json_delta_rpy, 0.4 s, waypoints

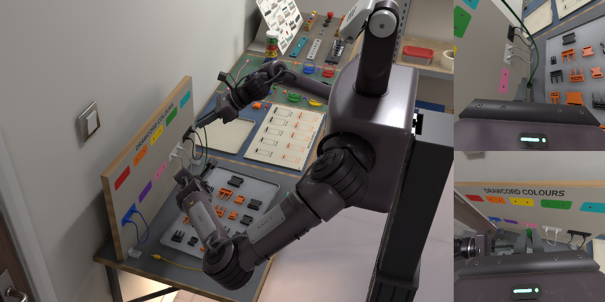R 545 -172 312, 75 32 -58, 32 -94 -11, 10. L 547 -63 161, 41 -72 -57, -77 7 -63, 10. Base. Camera 23 1070 1276, 26 -74 -63, -94 -33 0

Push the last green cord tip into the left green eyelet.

{"right": {"position": {"x": 27.6, "y": -35.1, "z": -12.0}, "rotation": {"roll": 3.1, "pitch": 1.6, "yaw": -11.5}, "grip": 0.00}, "left": {"position": {"x": 21.1, "y": -13.1, "z": 42.7}, "rotation": {"roll": 7.2, "pitch": -21.2, "yaw": -10.8}, "grip": 0.00}, "base": {"forward": 0.0, "left": -0.2, "turn_left": 0.0}}
